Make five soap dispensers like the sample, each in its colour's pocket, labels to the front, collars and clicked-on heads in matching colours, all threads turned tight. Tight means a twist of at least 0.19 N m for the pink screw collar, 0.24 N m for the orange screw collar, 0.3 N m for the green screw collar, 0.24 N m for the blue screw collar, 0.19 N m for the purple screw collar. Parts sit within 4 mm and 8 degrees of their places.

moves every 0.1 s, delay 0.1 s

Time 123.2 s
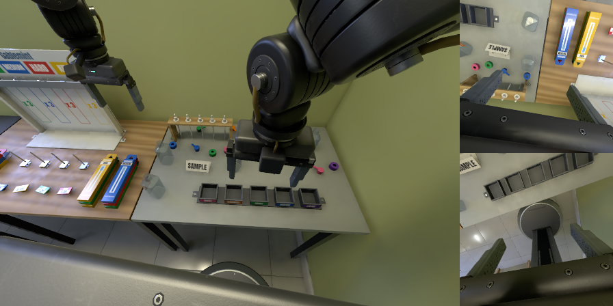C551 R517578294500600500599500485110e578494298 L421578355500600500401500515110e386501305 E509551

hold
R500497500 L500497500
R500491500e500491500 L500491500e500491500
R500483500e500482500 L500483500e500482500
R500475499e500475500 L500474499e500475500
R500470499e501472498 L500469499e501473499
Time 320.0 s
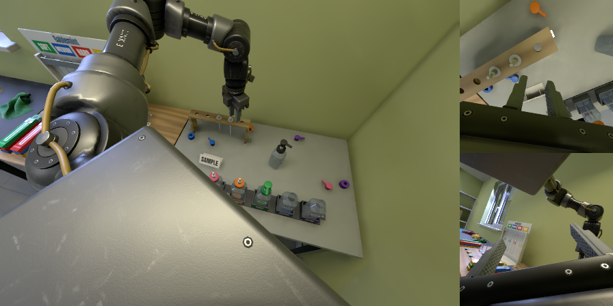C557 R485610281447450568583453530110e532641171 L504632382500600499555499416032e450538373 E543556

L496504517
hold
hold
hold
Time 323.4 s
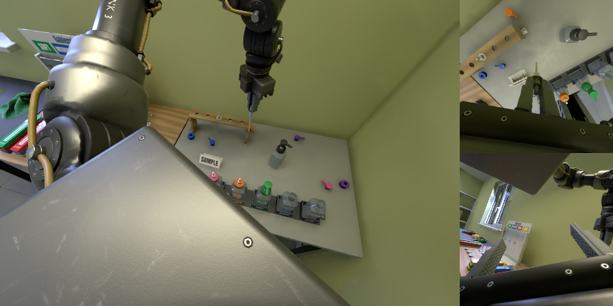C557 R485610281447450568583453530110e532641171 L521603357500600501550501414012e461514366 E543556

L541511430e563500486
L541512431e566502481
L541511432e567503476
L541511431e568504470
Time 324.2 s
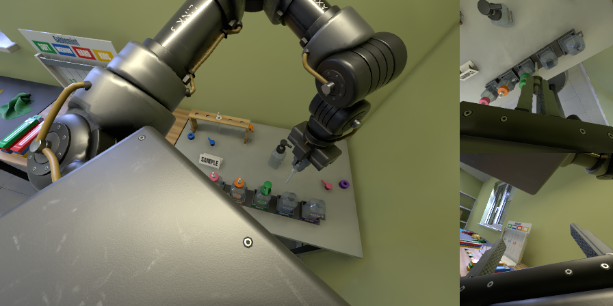C557 R485610281447450568583453529110e531641171 L551611307500600500550500414012e510515348 E543556

L510502483
L503501494
hold
hold
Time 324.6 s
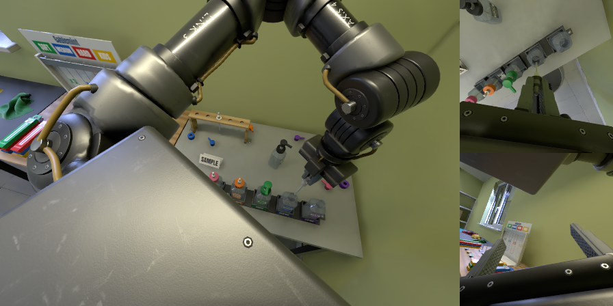C557 R485610281447450568583453530110e532641171 L555612300500600500550500414012e519517342 E543556

hold
L500508500
L499517500
L499529500
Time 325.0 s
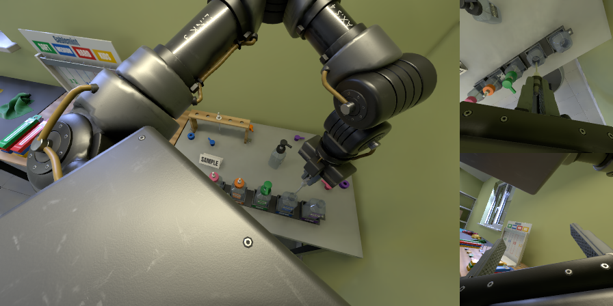C557 R485610281447450568583453529110e532641171 L555614300500600500550500414012e519517342 E543556

L500535501
L500540500
L501539500
L500538500e509528499
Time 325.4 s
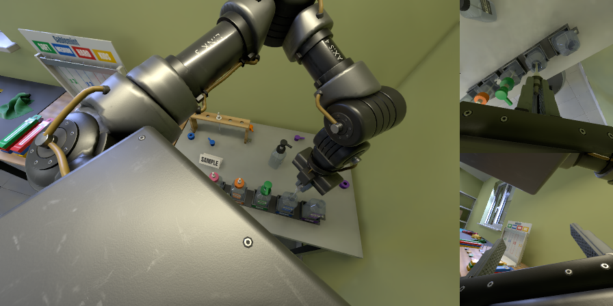C557 R485610281447450568583453530110e532641171 L555627300500600500550500414012e522527343 E543556

L500536500
L500529500
L500522499
L500516500
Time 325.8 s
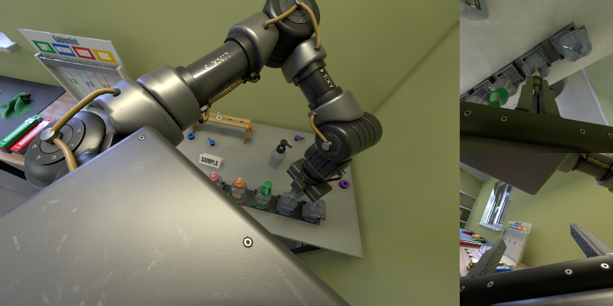C557 R485610281447450568583453530110e532641171 L555639300500600500550500414012e525537343 E543556

L500513500
L500508500
hold
hold
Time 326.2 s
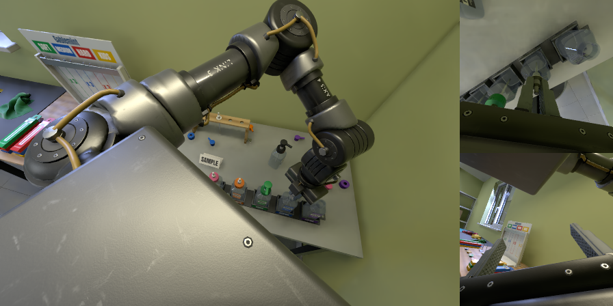C557 R485610281447450568583453530110e532641171 L555644300500600500550500414012e526542343 E543556

L499500500500500500514
hold
hold
hold
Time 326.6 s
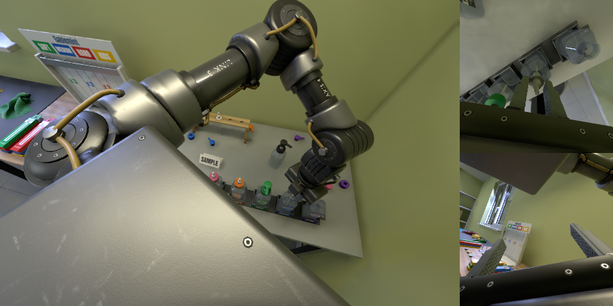C557 R485610281447450568583453530110e532641171 L554644300500600500550500414026e526542343 E543556

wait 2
L501490500
L500479500500499500500
L500464502500498500500
L499455504500495500520
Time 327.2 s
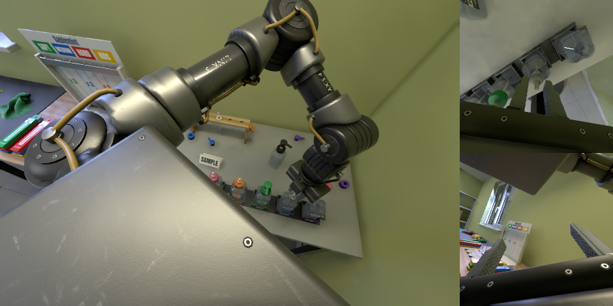C557 R485610281447450568583453530110e531641171 L554639300500600500551500414026e525539343 E543556

L497455511500488500500e483463507
L495462519500478500500
L492475528500467500500
L491485536500459500500
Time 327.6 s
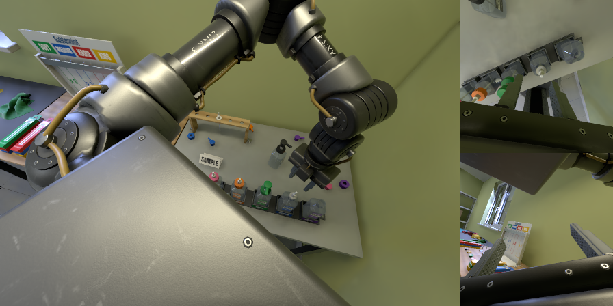C557 R485610281447450568583453529110e532641171 L553623305501600500567500426046e519527346 E543556

L489496544500450500500
L488503550500443500500e466507527
L486509553500439501500e465511527
L486511554500438500500e466514524
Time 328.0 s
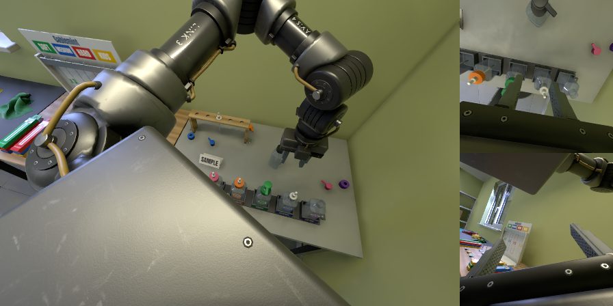C557 R485610281447450568583453530110e532641171 L549622321501600500598500483046e508526355 E543556

L486512554500437500500e465515523
L486512555500437500500
L486512554500438500500
L487511554500438500500
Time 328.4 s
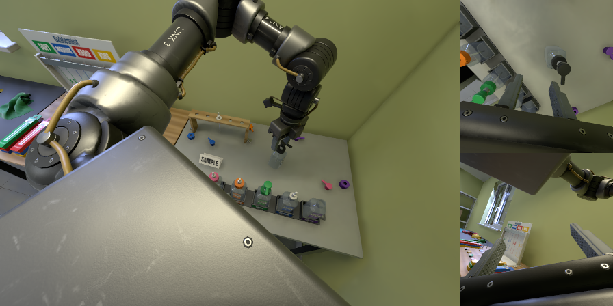C557 R485610281447450568583453530110e532641171 L544626342500600500580500560046e494532364 E543556

L487512554501437500500
L487511553501438500500e477515510
L486512553500438501500e481507507
L486511554500437500500e485505505
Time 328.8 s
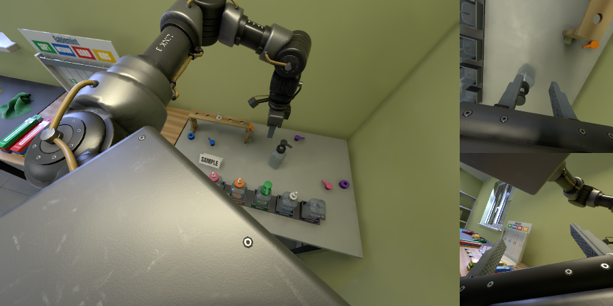C557 R485610281447450568583453530110e532641171 L539631362500600500512500599046e484539369 E543556

L487511554501437500500e488507504
L487511553501438500500e490513504
L487514553500439500500
L487516551500440500500
